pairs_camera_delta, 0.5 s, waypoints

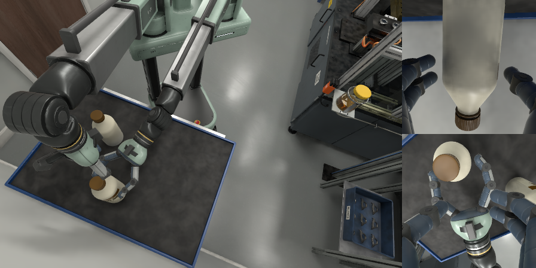R -262 70 517, -10 40 91, -64 -73 25, 50, tips 0 -34 145, 12 33 146, -12 33 146. L -276 146 607, -60 80 -9, 80 58 -17, 83, tips 0 52 146, 12 -48 147, -12 -47 147. Camera 1705, 10 -40 -91

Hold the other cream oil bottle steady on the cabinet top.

R: position x=+0 y=+0 z=+0 grip=+1 index index_x=+0 index_y=+0 index_z=+0 | L: position x=-9 y=+12 z=-1 rotation rx=+0.0 ry=+0.0 rz=+0.0 grip=-1 thumb thumb_x=+0 thumb_y=-2 thumb_z=+0 index index_x=+0 index_y=+0 index_z=+0 middle middle_x=+0 middle_y=-2 middle_z=+0
